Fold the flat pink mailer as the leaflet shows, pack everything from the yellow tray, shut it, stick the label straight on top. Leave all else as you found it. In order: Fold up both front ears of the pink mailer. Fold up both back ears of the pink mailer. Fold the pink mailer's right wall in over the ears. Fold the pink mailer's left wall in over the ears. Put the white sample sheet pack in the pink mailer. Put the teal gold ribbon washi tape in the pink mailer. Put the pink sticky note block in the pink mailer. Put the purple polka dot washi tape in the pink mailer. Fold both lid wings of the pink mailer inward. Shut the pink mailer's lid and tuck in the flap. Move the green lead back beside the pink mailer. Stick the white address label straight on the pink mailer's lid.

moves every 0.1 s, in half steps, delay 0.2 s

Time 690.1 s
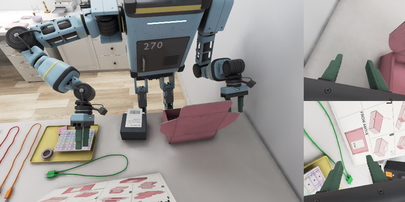C548 R434642323499559419499419441050e376576404 L602646369513579440402500479050e586650462

hold
R500500500
hold
B499499500
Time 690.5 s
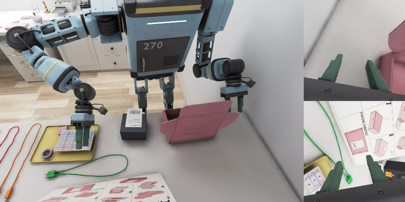C548 R434642323499559419499419441050e376576404 L602646369513579440402500479050e586650462

B491497501
B479494503
B465490505
B454486506
B446483508
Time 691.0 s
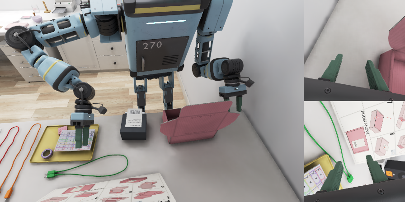C548 R432643327499559419500419441050e372576410 L600647374513579440402500479050e581650470

B442482508
B441481508
B443482508
B448484508
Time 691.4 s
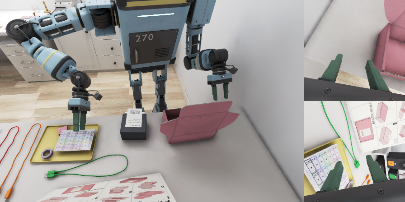C548 R423642347501559419501419441050e361576429 L590646398515579440403500477050e569650493

B457487506
B468490504
B481494503
hold
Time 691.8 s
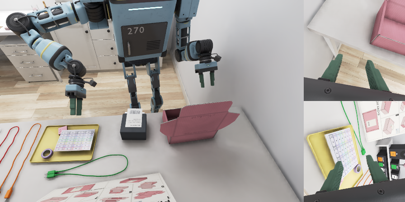C548 R414642365503558419502419442050e351576444 L580646420516578440403500474050e558650512

hold
R504524483496500500500 B500500500
R502546475489500500500
R499564472483502501500
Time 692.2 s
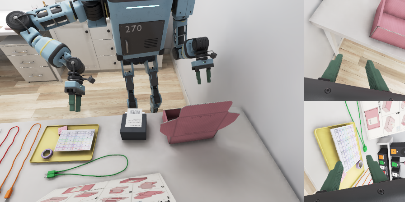C548 R413642366503558419502419442050e351577444 L579646422516579440403500474050e557650514

R500568465480502500500
R504562464484502498500
R502546469488500498500
R499530472494500501500
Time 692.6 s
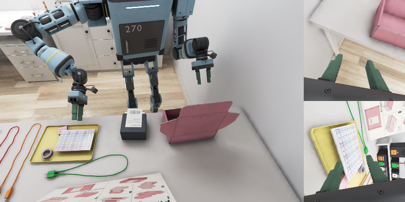C548 R413656360503548412502412452050e357587437 L578646422516579440403500474050e557650514

R499518472
R502508469
R501504471
R499502483
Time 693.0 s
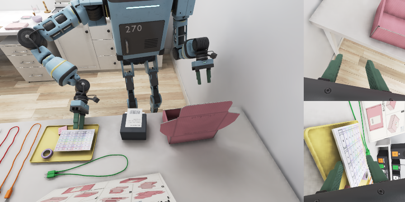C548 R414662353502544410501410456050e361590434 L578646422516579440403500474050e557650514

hold
hold
hold
hold
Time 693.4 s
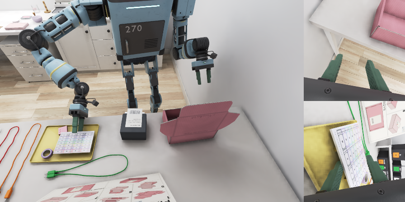C548 R414662350502544410501410456050e362591433 L578646422516579440403500474050e557650514

R500496500498500501460
R500492500498500501460
R500488500500500500460
R500484500500500500473e497486497
R501474502
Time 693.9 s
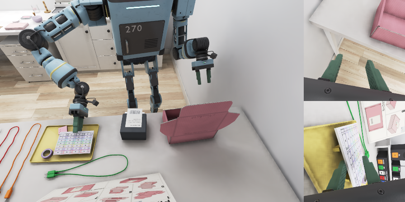C548 R414661350502544410502410456020e361590433 L578646422516579440403500474050e557650514

R501464506498500501500
R499452509
R499448513500500500500
R501440523504500498500
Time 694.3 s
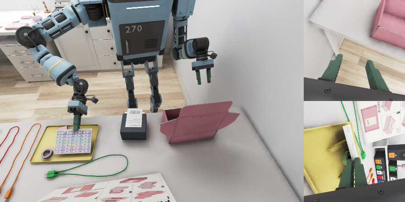C548 R414655351502543410502410457004e359586435 L578646422516579440403500474050e557650514

R501434532506500499500
R498440531504500500500
R499452524503500501500
R499474513502500499500
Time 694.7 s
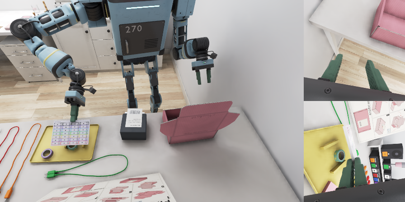C548 R414644356502546411501411454004e355581439 L578646422516579440403500474050e557650514

hold
hold
hold
hold
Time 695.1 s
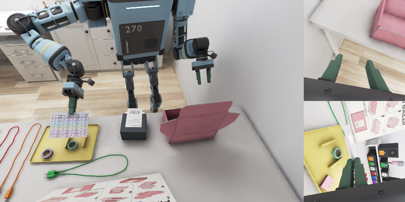C548 R414637359502547412501412453004e352578443 L578646422516579440403500474050e557650514

R523496503502510499500
R547494508504520498500
R571490513506528499500e558526421
R585488516508534499500
R597486519508538499500
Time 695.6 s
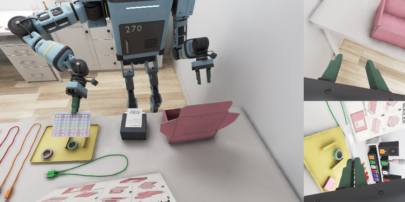C548 R420636361494549413496413451004e359582433 L578646422516579440403500474050e557650514

R603488523510542498500
R599486523509540496500e631536416
R588488519507534497500
R567490515506526498500e599514456
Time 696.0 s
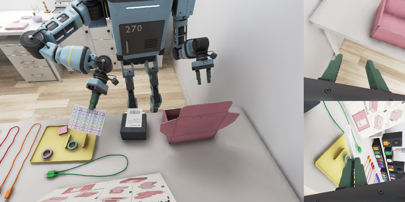C548 R441634365471555422480417448004e384590413 L578646422516579440403500474050e557650514

R549496512504520500500e576482463
R525496507502510499500e542470476
hold
hold
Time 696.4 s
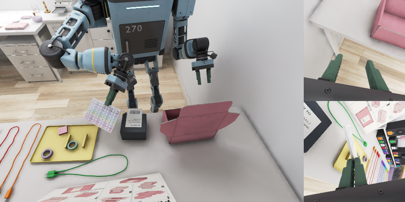C548 R454632369458558430470419450004e401588406 L578646422516579440403500474050e557650514

R499498498
hold
B499500506
B498499518
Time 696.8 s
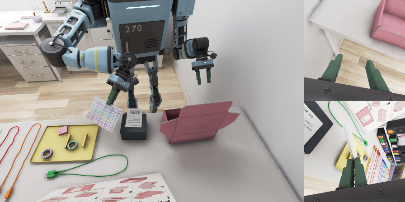C548 R454632369459559431470419450004e401588406 L578646422516579440403500474050e557650514

B496499531
B494498542
B492497552
B492497561
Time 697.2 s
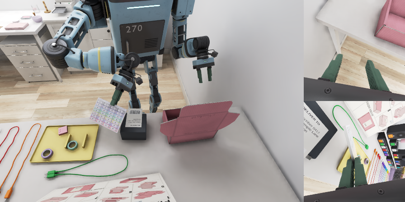C548 R462632368463559428473419448004e408588400 L583646430520579442405500468050e555650522

B491497568
B490497573
B490496577
B490496578
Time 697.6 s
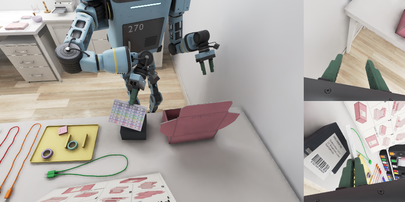C548 R487632370477559422483419443004e429588391 L593646453530579446413500451050e548650539

B490496576
B490497572
B491497567
B492497559
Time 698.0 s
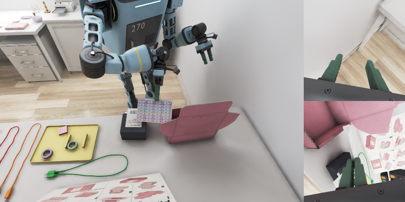C548 R515632378496559419497419441004e453588385 L600646483542579455427500432050e536650556

B493497550
B494498540
B496499528
B498500516
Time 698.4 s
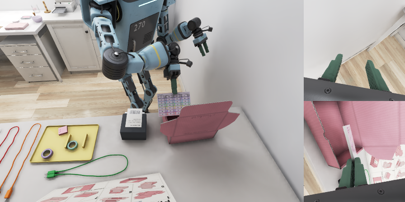C548 R534632388509559420507419441004e471588385 L600646506549579462439500421050e526650567

hold
hold
hold
hold
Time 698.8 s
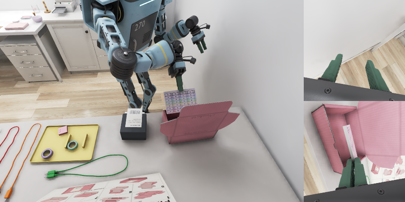C548 R539632391513559420509419442004e474588385 L600646512551579465443500418050e524650568

hold
R510506478503500501500
R522514454504500500500
R531520435507500501500
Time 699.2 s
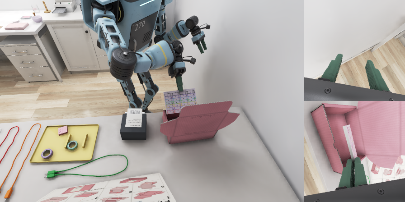C548 R539632391513559420509419442004e474588385 L600646512551579465442500418050e524650568

R534526427512500502500
R529530431516500502500
R522532439518500501500
R512534447520500502500
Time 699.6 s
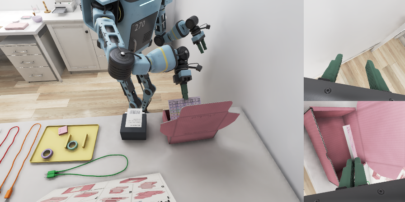C548 R546637376511565425510424436004e471588384 L600646512551579465443500418050e524650568

R506536454520500502500
R505536465516500502500
R505534476512500502500e503502501
R504532483507500501500
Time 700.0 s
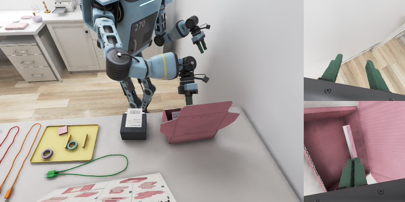C548 R548644365510575435511434425004e469589383 L600646512551579465443500418050e524650568

R503528486504500500500
R501520491
hold
hold
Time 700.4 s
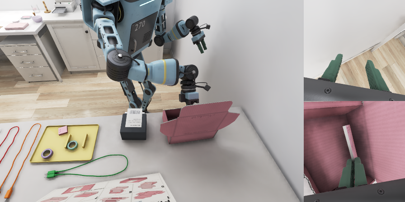C548 R549651362509579439511438422004e470590384 L600646512551579465443500418050e524650568

hold
R499500492508500503540
R500500485517500504540
R502506490522500501540
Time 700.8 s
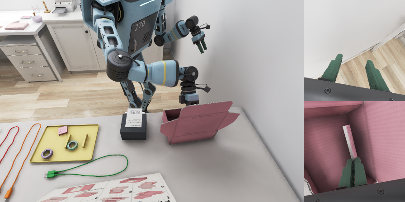C548 R549651361509580441512440421013e470590384 L600646512551579465443500418050e524650568

R501518502525500502533
R498530512528500505500
R496536517532500504500
R496540517534500503500
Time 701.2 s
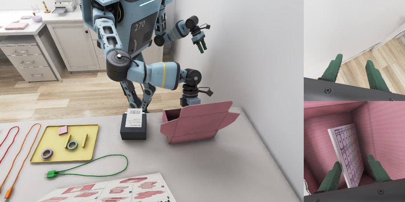C548 R549655361506590457513456411060e470590384 L600646512551579465443500418050e524650568

R497542514533500506500
R499540513528500505500
R499534513523500503500
R497524514516500502500
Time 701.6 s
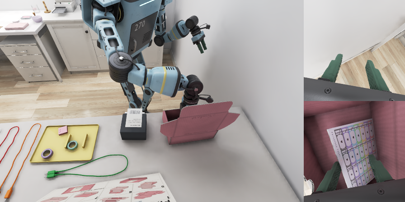C548 R549664364503598479515479403060e472594386 L599646512551579465443500418050e524650568

R497516519509500501500
R498500516
R498484510
R500462504494500501500
